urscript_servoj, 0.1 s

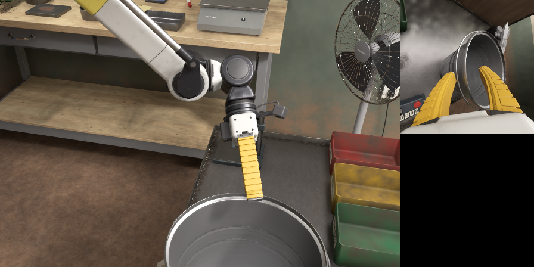R joints -16 78 136 -48 85 8, 786 13 253, 29 -68 -67, 5 -69 72, 60. Torso joints 401. Camera 807 -601 835, -17 80 -57, 98 22 1
servoj([-0.2727, 1.3631, 2.3724, -0.8329, 1.4772, 0.1428])
rq_move(117)
set_torso([0.401])

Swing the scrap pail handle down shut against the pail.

servoj([-0.2827, 1.3803, 2.3710, -0.8323, 1.4842, 0.1369])
rq_move(24)
